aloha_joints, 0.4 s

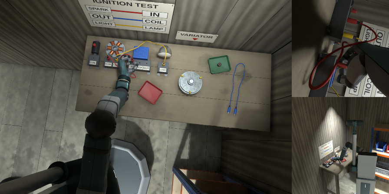R joints -66 65 95 -55 -64, 364 630 46, 78 42 -46, -39 90 18, 4, tips 8 34 104, 18 60 108, 6 45 63. Torso joints 683. Base. Camera 330 216 1222, 4 17 -98, 97 -25 -1
[-1.155, 1.135, 1.654, -0.954, -1.125, 0.04, 0.008, 0.034, 0.104, 0.018, 0.060, 0.108, 0.006, 0.045, 0.063, 0.683, 0.000, 0.000, 0.000]

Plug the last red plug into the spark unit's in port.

[-1.156, 1.134, 1.655, -0.955, -1.126, 0.13, 0.016, 0.028, 0.106, 0.017, 0.068, 0.107, 0.006, 0.044, 0.074, 0.684, 0.000, 0.000, 0.000]
